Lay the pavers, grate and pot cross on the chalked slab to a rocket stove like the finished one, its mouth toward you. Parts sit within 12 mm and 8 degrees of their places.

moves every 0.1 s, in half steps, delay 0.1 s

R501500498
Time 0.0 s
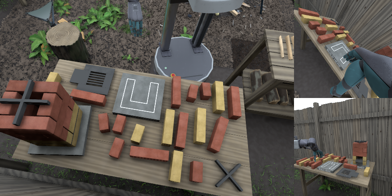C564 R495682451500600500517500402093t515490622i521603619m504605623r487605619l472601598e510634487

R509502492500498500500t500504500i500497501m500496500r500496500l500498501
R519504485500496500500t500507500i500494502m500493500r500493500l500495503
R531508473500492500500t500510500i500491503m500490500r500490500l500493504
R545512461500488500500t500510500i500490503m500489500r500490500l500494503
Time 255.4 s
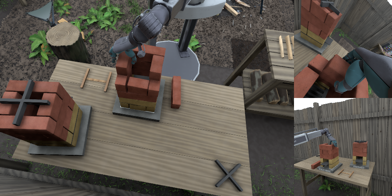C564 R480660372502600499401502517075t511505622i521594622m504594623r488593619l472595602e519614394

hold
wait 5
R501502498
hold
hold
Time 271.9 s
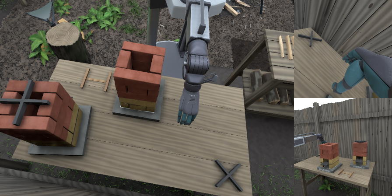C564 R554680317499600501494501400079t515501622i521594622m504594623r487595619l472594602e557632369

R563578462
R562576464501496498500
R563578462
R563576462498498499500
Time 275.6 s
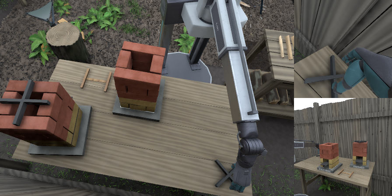C564 R619728254500600500501500400079t515501622i521594622m504594623r487595619l472594602e613673307

hold
hold
R498524501t500502499i500498500m500497500r500497500l500498501
R495546503t500505500i500495501m500495500r500495500l500496502
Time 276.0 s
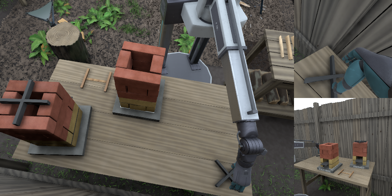C564 R618728255500600500501500400079t515501622i521594622m504594623r487595619l472594602e613673307

R496550501i500497501m500495500r500495500
R498542499t500504500i500496501m500495500r500495500l500496501
R499536502500502500500i500494500m500495500r500495500l500496501
R500524500t500502500i500495500m500495500r500495500
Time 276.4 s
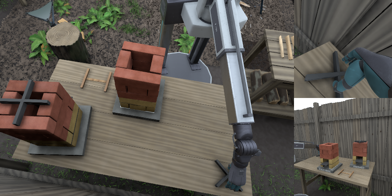C564 R618738255500600500501500400069t515505622i521590623m504589623r488589619l472589604e612682307

R500516500t500503500i500495500m500495500r500495500l500501500
R500510500t500503500i500494500m500495500r500495500
Rt500504500i500493500m500495500r500495500l500501500
Rt500504500i500494500m500495500r500495500l500497501
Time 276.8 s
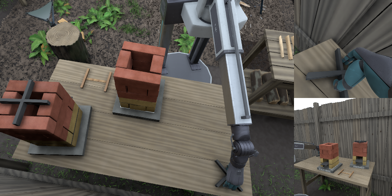C564 R618742255500600500500500400059t515509622i521583623m504583623r488583619l472588605e613686307

R498500499t500504500i500494500m500495500r500495500l500496501
Rt500504500i500495500m499495500r500495500l500496501
Rt500504500i500496500m499495500r500495500l500497501
R500500500t500504500i500496500m500495500r500495500l500499500
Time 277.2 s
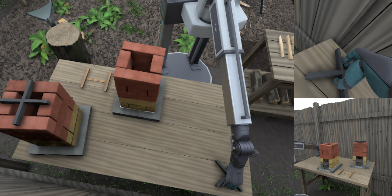C564 R617742255500600500500500400047t515513622i521575623m504576623r488577619l472585606e612686307

Rt500504500i500496500m500495500r500495500l500499500
Rt500504500i500496500m500495500r500495500l500496501
Rt499504500i500501500m500495500r500495500l500497501
Rt499505500m500495500r500498500l500499500
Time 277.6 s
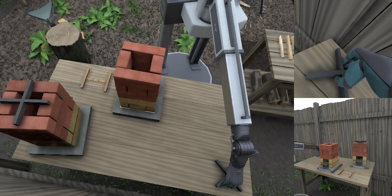C564 R618742255500600500500500400038t516518622i521571623m504570623r488571619l472582606e612686307

Rt500501500m500495500r500501500l500497501
Rm500495500l501495501
Rm500495500
Rm500495500l501500500
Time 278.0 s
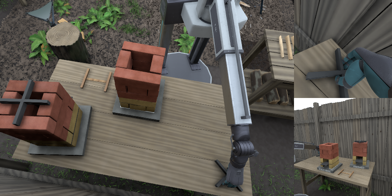C564 R618742255500600500500500400034t515520622i521572623m504564623r488571620l472579607e612686307

Rm500495500l500501500
Rm500495500
Rm500497500
Rt500513497i500495499m500498498r500498500
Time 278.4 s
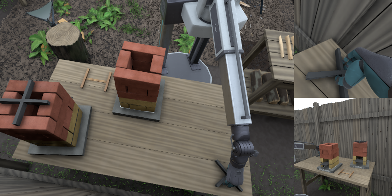C564 R618742255500600500501500400031t515519622i521572623m504559623r488571620l473579607e613686307

Rt502524493i500489498m500495497r500497499l499499500
Rt503532489i500484497m501492496r500495499
Rt502524493i500489499m501493497r500496499l500498500
Rt502526491i500489498m501492496l500491501
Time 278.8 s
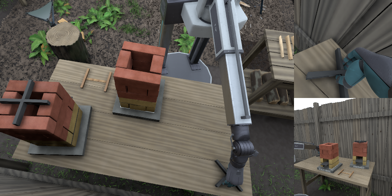C564 R618742255500600500501500400026t516523622i520569622m504558623r488570619l473579607e612686308

R500498500t503531488i500487497m500491496r500495499l500490501
R500486500t503533486i500486496l500492501
R498470499t503533487m500491496l500494500
R493448504r500495499l500498500
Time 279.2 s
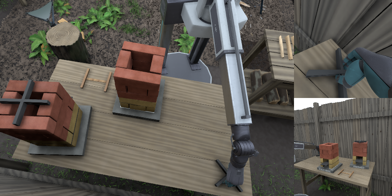C564 R618741255500600500501500400025t517524622i519568622m504558623r488569619l473572608e612685308

R486428513500502500500
R471416527500506500500t501532487i501485497m500490495l499498500
R454416543500508500500
R443422552500510500500
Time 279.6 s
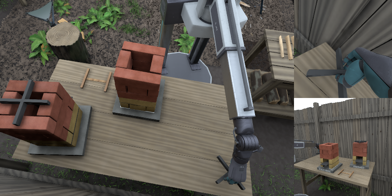C564 R613726260500600500498500400024t517524622i519569622m504558623r488569619l473572608e610674311

R440428556500512500500
R438432557502512501500
R435434558502512501500
R435436560502512501500t500532487i501485496l500497500
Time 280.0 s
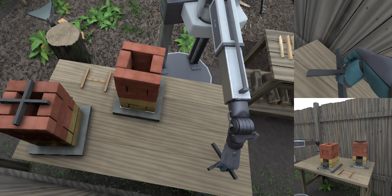C564 R600711272500600500489500401024t517524622i519568623m504558623r487569619l473572608e601660324

R435436560500512500500
R437438559500512500500
R435436560502512501500
R435436560502512501500
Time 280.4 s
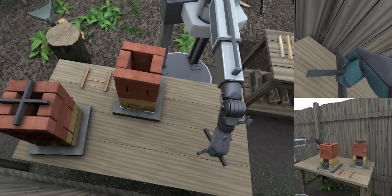C564 R585698286500600499480499402024t517524622i519568622m504558623r487569619l473571608e591649337

R437436559502512501500
R436436556502512501500t499532486l500498500
R435436558502512501500
R437438559502512501500
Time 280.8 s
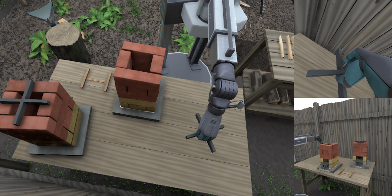C564 R571685299500600500471500404024t516524622i519568622m504558623r487569619l473572608e581637350

R437436559502512501500
R435436558500512500500
R435436558500512500500
R435436558502512501500
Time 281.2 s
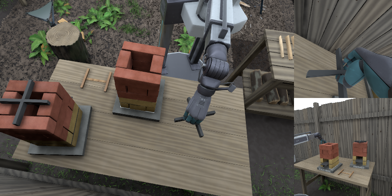C564 R557672312500600499462500408024t516524622i519568622m504558623r487569619l473572607e572627362

R435436558502512501500
R435436558502512501500t498532487i502486497
R435436558502512501500
R436436556502510501500
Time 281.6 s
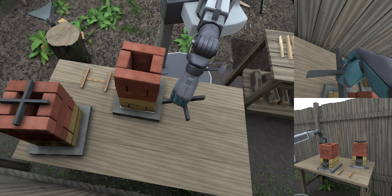C564 R543658326500600500453500412024t516524622i520568622m504558623r487569619l473572607e563616373

R436436556502512501500
R435438558502512501500
R435440558502512501500
R435442558500512500500
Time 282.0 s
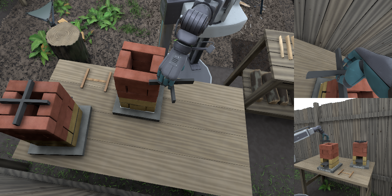C564 R529645339500600500446500416025t515524622i520568623m504558623r488569619l474572607e553605384

R433444560500512500500
R430450561502514501500l498497500
R427458564502514501500
R427474566502514501500
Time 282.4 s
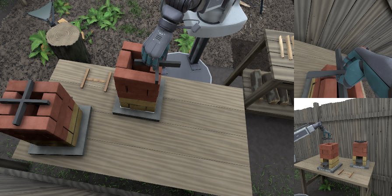C564 R513634353501600499438500422025t515524622i520568623m504558623r488569619l474572607e543596394

R429492565502514501500
R446522549502510501500
R464546531501506502500
R483548514501504502500
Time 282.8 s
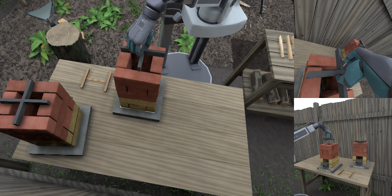C564 R500637366501600500431500427025t515524622i520568623m504558623r488569619l474573607e533596404

R495536503
R500518500
hold
hold
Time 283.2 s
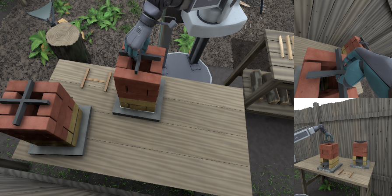C564 R498644368500600500430500428025t515524622i520568623m504558623r488569619l474573607e532603406

hold
Rl497497501
hold
R504494495
Rl497501500
